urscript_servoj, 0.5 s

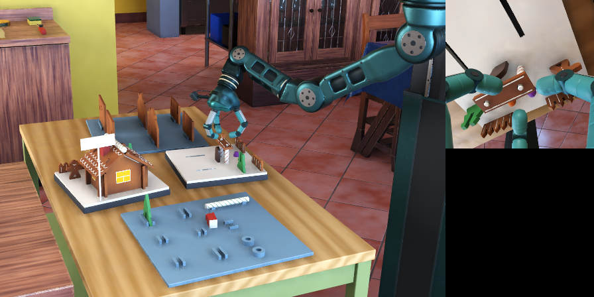R joints 80 49 61 42 -102 107, 248 -529 91, 2 -1 -100, -100 -9 -2, 42, tips 0 -30 136, 25 14 136, -25 15 136. Torso joints 602. Base. Camera 1558 825 783, -65 -67 -36, -72 69 2
servoj([1.3982, 0.8634, 1.0680, 0.7330, -1.7737, 1.8643])
rq_move(182)
set_thumb([0.000, -0.030, 0.136])
set_index([0.025, 0.014, 0.136])
set_middle([-0.025, 0.015, 0.136])
set_torso([0.602])
set_base([0.000, 0.000, 0.0000])

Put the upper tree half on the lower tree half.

servoj([1.3992, 0.8667, 1.0781, 0.7350, -1.7851, 1.8738])
rq_move(163)
set_thumb([0.000, -0.040, 0.142])
set_index([0.034, 0.019, 0.142])
set_middle([-0.034, 0.020, 0.142])
set_base([0.000, 0.000, -0.0002])
